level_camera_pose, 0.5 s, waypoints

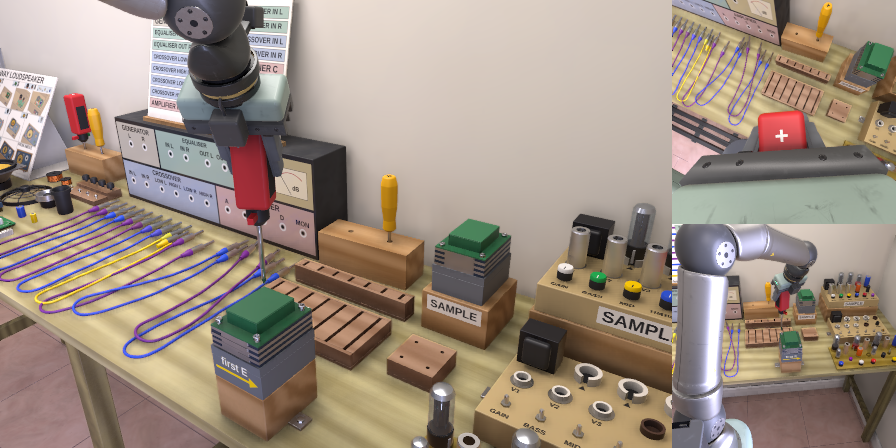R -104 219 663, 8 86 50, 99 1 -16, 42. Camera 539, -1 41 91, 100 3 0
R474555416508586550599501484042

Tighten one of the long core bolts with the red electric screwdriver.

R474556415508587549599500484032
